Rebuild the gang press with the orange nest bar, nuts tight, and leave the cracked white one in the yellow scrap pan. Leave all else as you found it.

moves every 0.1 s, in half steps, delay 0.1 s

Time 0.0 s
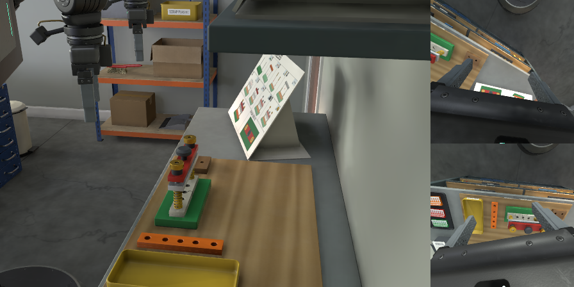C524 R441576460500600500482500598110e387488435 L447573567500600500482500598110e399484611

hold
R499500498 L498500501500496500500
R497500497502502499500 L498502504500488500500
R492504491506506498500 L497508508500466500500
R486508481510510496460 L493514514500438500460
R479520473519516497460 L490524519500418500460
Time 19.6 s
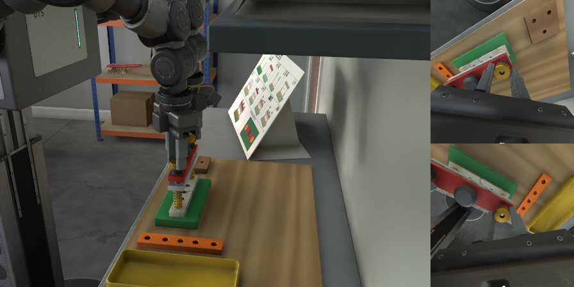C524 R480610470500600500539500408038e443509432 L486610504500600500586500552037e493520562

R501498502500620500500 L497498500500622500500
R500500500500620500500 L498500501500622500500e486472493
R500500500499620498500 L500500500500620500500
R498500501500622500500 L500500500500620500500
R500498500500622500500 L499498498500622500500
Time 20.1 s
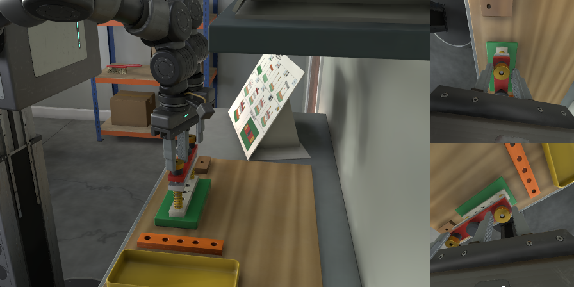C524 R480610470500600500443500418037e443514429 L486610504500600500589500455037e490514560

R500500500500620500500e503514495 L500498500500622500500e482470489
R500500500500620500500 L500500500500620500500
R498500501500622500500e502506499 L498500501500620500500
R498500501498620501500e501496504 L498500501500620500500
R501500502500620500500 L501498502500622500500e488482495
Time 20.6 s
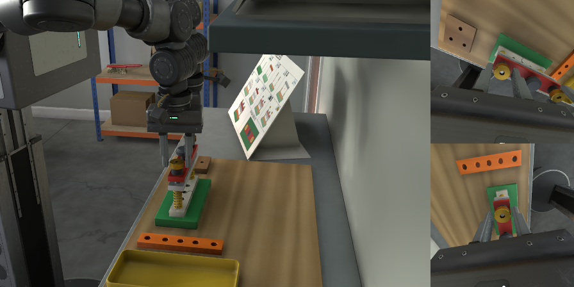C524 R480610470500600500404500527037e443518427 L486610504500600500486500401037e485506557

R501500502500620500500e500500500 L501500502500620500500
R500500500500622500500e500494503 L500500500500620500500e500498500
R500498500500614500500 L499500498500614500500
R498500501500570500500 L500500500498570501500
R500500500500526500500 L500498500500526500500
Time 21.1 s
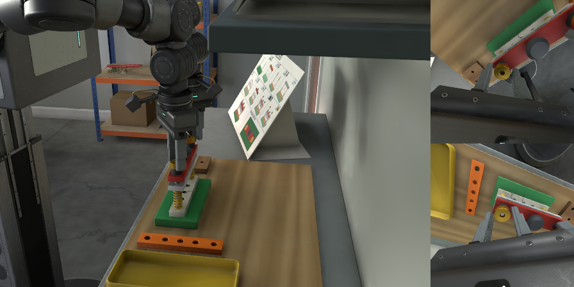C524 R481610470500600500468500595037e443519427 L486610504500600500410500456037e483504556

hold
hold
R498500501500450500488e498488504 L500500500500450500488
R498500501500400500500 L500500500500400500500
R500500500500380500500 L500500503500380500500
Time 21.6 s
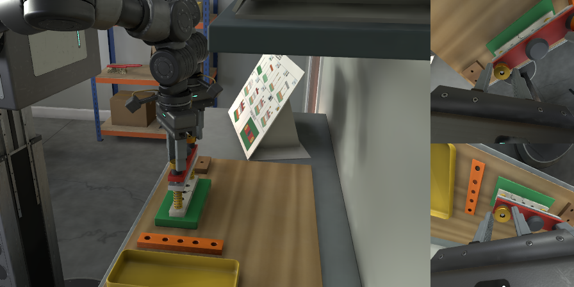C524 R480610470500600500438500579037e443517428 L485610504500600500431500428037e485506557

R500500500500380500500e499482508 L501500502499380498500
R500500500500378500500 L500500500500378500500
R500500500500380500500e501478513 L501500502500380500500e515524508
R500500500500378500495 L500500500500378500500
R500500500500378500500 L500500500500378500495
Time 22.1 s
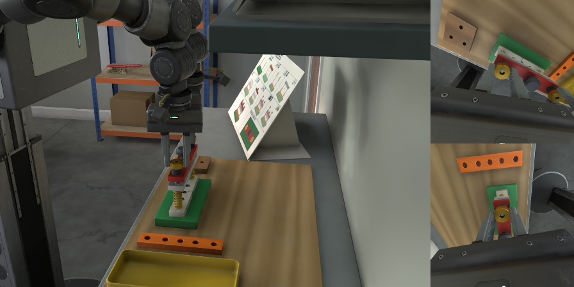C524 R480610470500600500400500490029e443513429 L485610504500600500523500403030e489512560

R500500500500380500500e499478514 L500500500500378500500
R500500500500378500500 L500500500500378500500e510524505
R500500500500378500500 L500500500500380500500
R500500500500380500500 L501500502500380500500e501502502
R500500500500380500500e500498500 L501500502500380500500
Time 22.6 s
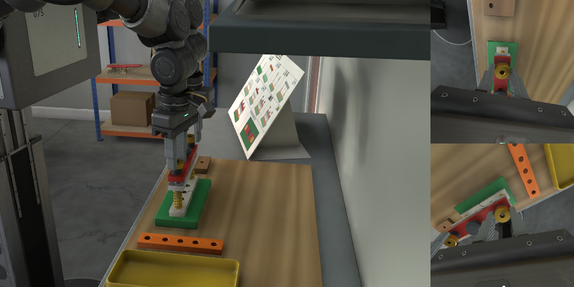C524 R480610470500600500476500403029e442506434 L485610504500600500600500490029e492519561

R500500500500378500500 L500500500500378500500e500498500
R500500500500378500500e500502497 L501500502500378500500e501502502
R500500500500396500510 L501500502500396500510
R500500500500480500508 L501500502500480500508
R500500500500570500500 L500500500500570500500
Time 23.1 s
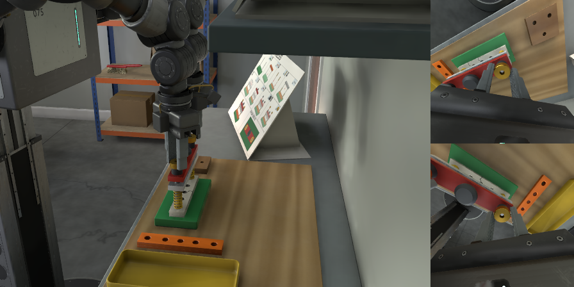C524 R480610470500600500555500417038e443507433 L486610504500600500575500566037e493520562

R500498500500612500500 L499500498500612500500e488470495
R500498500500620500500 L499500498500620500500
R500500500500620500500 L497500500500620500500
R500500500500620500500 L498500501500622500500
R500500500499620498500 L501500502500620500500e485470492
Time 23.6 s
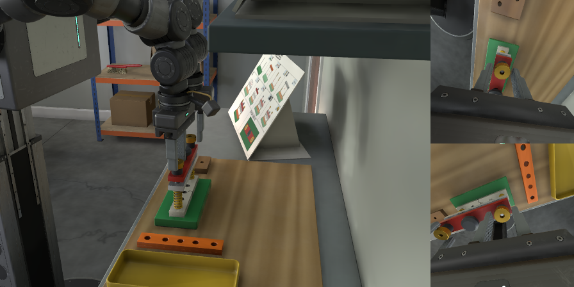C524 R480610470500600500462500407037e443512430 L485610504500600500597500476037e490515560

R498500501498620501500 L500500500500620500500
R498500501500622500500e502514496 L500498500500620500500
R500500500500620500500 L500498500500620500500
R500500500500618500500 L500498500500620500500e481472490
R500500500500620500500e502506499 L500500500500620500500
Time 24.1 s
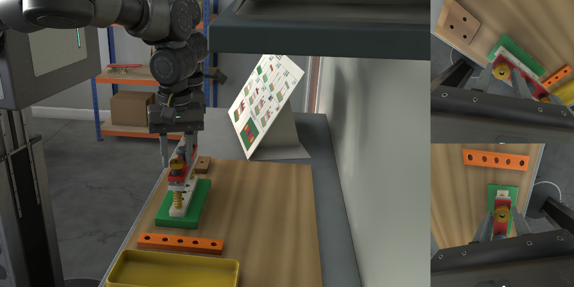C524 R481609470500600500400500504037e443518427 L486610504500600500509500400037e485506557

R500500500500622500500e501496504 L500500500500622500500e492488497
R498498501500620500500 L498498501498620501500e503500503
R500500503500622500500e501498502 L500500503498622501500e501500502
R501500502500606500487e501494504 L500500500500604500487e504504502
R500500500500520500500 L500500500500520500500
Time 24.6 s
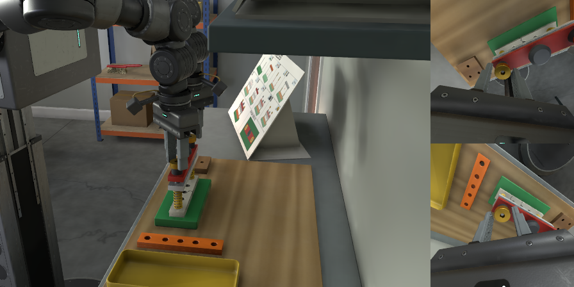C524 R481610470500600500457500590037e443517427 L486610504500600500417500445037e484504557

R499500498501432502500e498484507 L500500500500432500500
R500500500501388502500 L501500502500388500500
R500500500500378500500 L501500502500378500500
R500500500499378498500 L500500500500380500500
R500500500499380498500e499474514 L500500500500380500500
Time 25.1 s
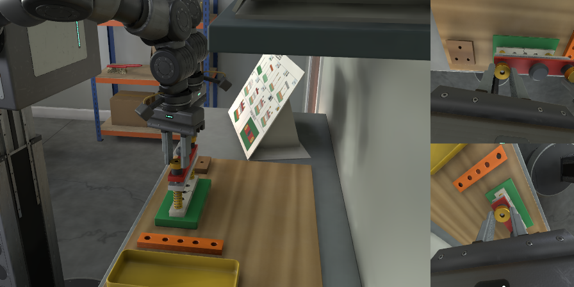C524 R480610470500600500403500523029e443513429 L485610504500600500490500400029e489512560

R502500499500380500500 L500500500500378500500
R502500499500378500500 L500500500500378500500
R502500499500380500500 L500500500501380502500e508520503
R502500499499380498500 L500500500500382500500
R502500499499380498500 L500500500500382500500e503508500
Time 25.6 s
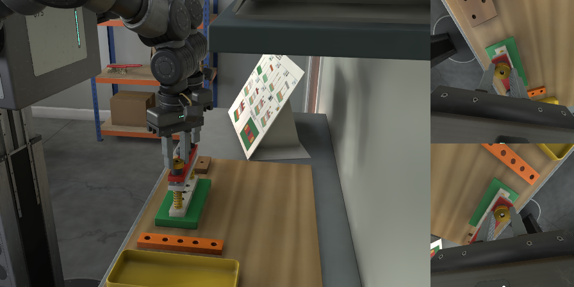C524 R480609470499600500429500430029e442509432 L485610504500600500579500439029e492517561

R502500499500380500500e498494504 L500500500500378500500e503502500
R502500499500380500500 L500500500500380500500e499498498
R502500499500380500500e499504496 L500500500500380500500e501502502
R503500500502378499500 L500500500500378500500
R503500500502388499500 L501500502500386500500e503504503
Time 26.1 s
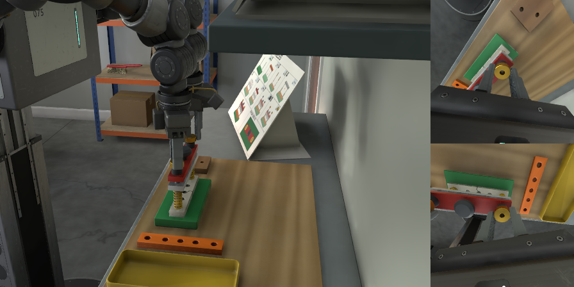C524 R480609470500600500532500405029e442507433 L485610504500600500589500545029e492519561

R503500500500430500500 L501500502498430501500
R501500502500472500500 L500500500500474500500
hold
hold
R501500502500550500510 L500500500500550500510e493480498
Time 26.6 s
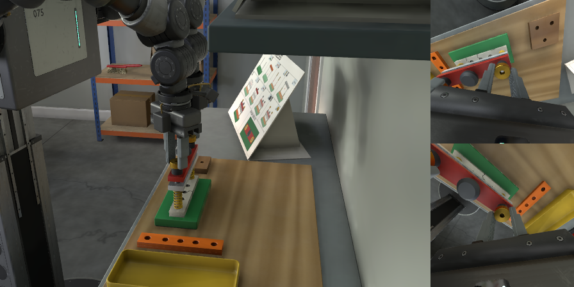C524 R480609470500600500569500428029e442505434 L485610504500600500562500578029e493520561

R501500502500600500508 L500500500500600500508
R501500502500622500500 L500500500500620500500
R500500497500624500500 L500500500500622500500
R500500500500622500500e499518487 L501500502500622500500e485470492
R498500501500620500500 L500498500500620500500
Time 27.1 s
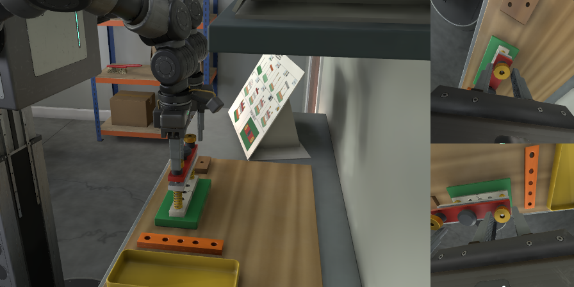C524 R481609470500600500473500404037e442511430 L486610504500600500599500486037e490513560

R498498501499620498500 L498498501500620500500
R500500500498622501500 L500500500500622500500e484474490
R500502500498620501500 L500500500500620500500
R500500500500618500500e500512494 L500500500500618500500
R500500500500620500500 L500498500500620500500
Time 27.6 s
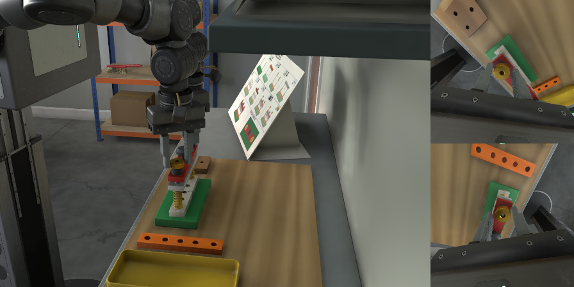C524 R481609470500600500404500472037e443515428 L486610504500600500541500409037e486507558

R500498500500620500500 L500498500500620500500e490488495
R498500501500622500500e502504499 L498500501500622500500e500498500
R498500501500620500500e500494503 L500500500500620500500
R500500500500620500500 L500500500500620500500e501500502
R500500500500604500488e502508499 L500500503500604500488
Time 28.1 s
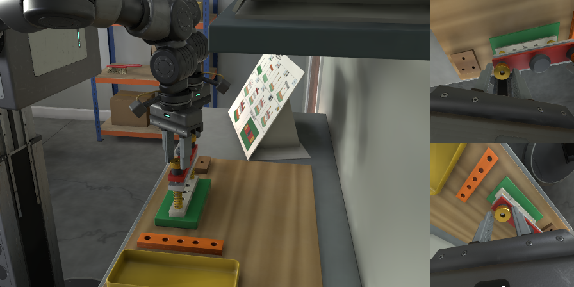C524 R481609470500600500442500581037e443518427 L486610504500600500427500431037e483504556

R500500500500522500500e500494503 L500500500498520501500
R498500501500432500500 L500500500500432500500
R498498501500388500500e498478510 L501500502500388500500
R500498500500378500500 L501500502500378500500
R500498500500378500500 L500500500500380500500
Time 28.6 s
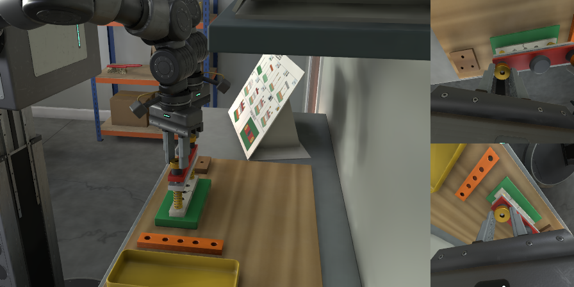C524 R480609470500600500410500545029e443514429 L486610504500600500469500405029e487508559

R500498500500378500495e499478511 L500500500500380500495
R502498499500378500500 L500500500500378500500
R502498499500380500500 L500500500500378500500e512524505
R502498499499382498500 L500500500500380500500
R502498499499380498500e498474515 L500500500500380500500
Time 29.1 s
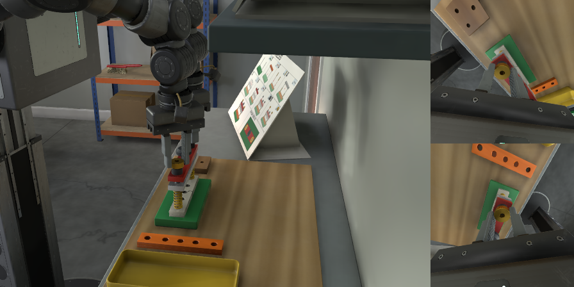C524 R480609470500600500415500448029e442510431 L486610504500600500563500423029e490514561

R502498499500378500500 L500500500500378500500
R502498499500380500500e500490506 L500500500500380500500e501506502
R502498499500378500500 L500500500500380500500e500498500
R502498499502380499500e500494503 L502500499500380500500e497494500
R503498500502380499500e499508493 L502500499500380500500
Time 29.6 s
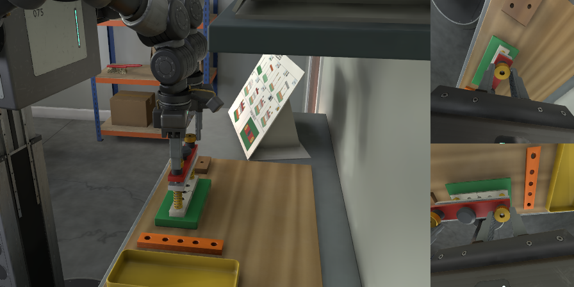C524 R480609470499600500510500401029e442506434 L485609504500600500597500524029e492519561

R503498500502394499510 L502500499500394500510
R501498502502478499508 L502500499500478500508e500496503
R501498502500570500500 L500500500500570500500
R498500501500614500500 L498498501500614500500
R499500498500620500500 L498498501500620500500
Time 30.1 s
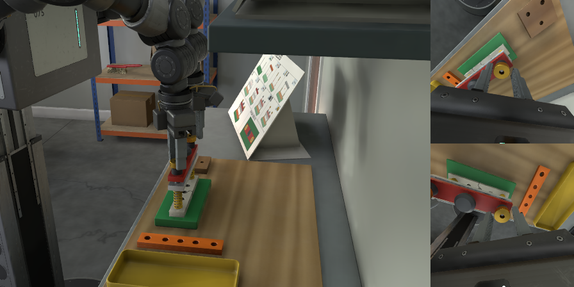C524 R481609470500600500528500404037e442508432 L486610504500600500591500541037e492518561

R499500498500620500500e501518489 L500500500500620500500e488472495
R500502500500620500500 L500500500500622500500
R501500502500622500500 L498500501500622500500
R498500501500622500500e502518493 L498500501500620500500e484472490
R498500501500622500500 L500498500500622500500
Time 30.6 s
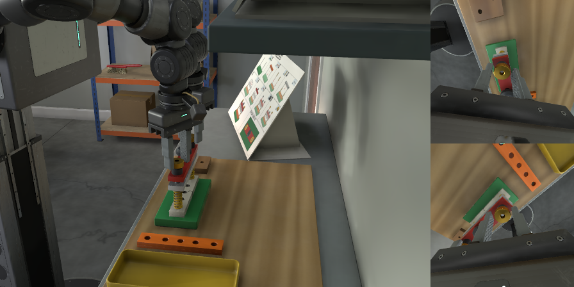C524 R481609470500600500426500433037e442514429 L486610504500600500577500436037e489511560

R498500501500620500500 L500498500500620500500
R500500500498620501500 L500500500500620500500e481474490
R500500500498622501500e502506499 L500500500500622500500
R500500500500618500500e500492503 L500500500500618500500e492488497
R500498500500620500500 L498498501498620501500e503502503
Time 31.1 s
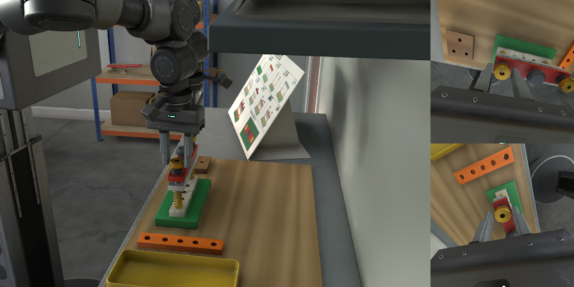C524 R481609469500600500412500548037e443517427 L486610504500600500465500406037e483504556

R500500503500620500500e500500500 L500498500500620500500e501500502
R500500500500614500500e500494503 L500500500500614500500e503502500
R500500500500570500500 L500500500500570500500
hold
R498500501500504500500 L500500500500504500500
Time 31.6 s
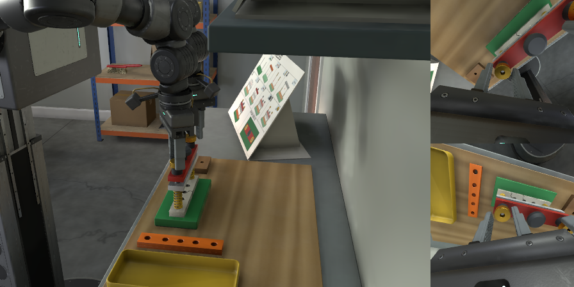C524 R481609470500600500470500595037e443517428 L486609504500600500410500457037e484504557

hold
hold
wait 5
R500500500500450500488 L498500501500450500488
R500500500500400500500e498482507 L500500500500400500500
R500500500500380500500 L500500500500380500500
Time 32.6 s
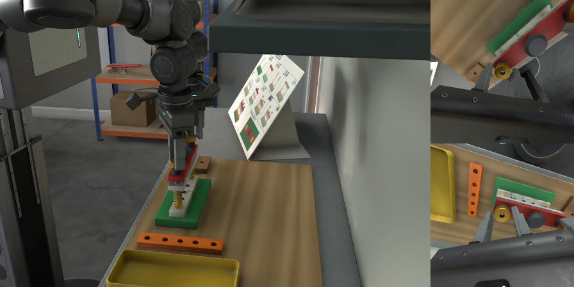C524 R480609470500600500457500590036e443517428 L486609504500600500416500445037e485505557

R500500500500380500500 L500500500500380500500
R500500500500378500500e499478511 L500500500500378500500
R500500500500380500495 L500500500500380500500
R500500500500380500500 L500500500500382500495
R500500500500380500500e499478514 L500500500500380500500e511524506
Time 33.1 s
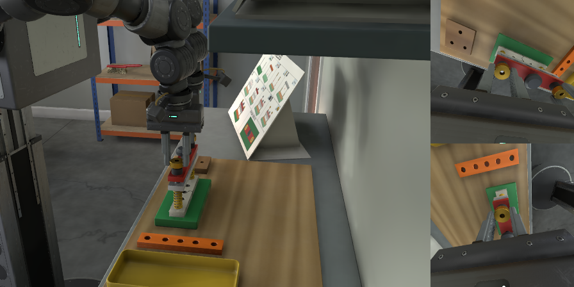C524 R480609470500600500401500490029e442510431 L486609504500600500524500403029e491514560

R500500500500380500500 L500500500500380500500
R500500500500380500500 L500500500500380500500
R500500500500380500500 L500500500500380500500e503508500
R500500500500378500500e498496501 L500500500500378500500e500498500
R500500500502378499500 L500500500500378500500e497492500
